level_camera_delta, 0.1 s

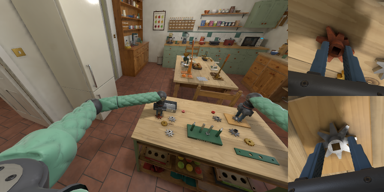R 822 656 582, 0 100 0, -29 0 -96, 40. L 136 670 634, 1 100 0, 99 -1 -12, 25. Base. Camera 1499, 0 59 81, 100 1 0

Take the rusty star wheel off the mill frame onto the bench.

R500500500500500500460 L500500500500500500515 B500500500
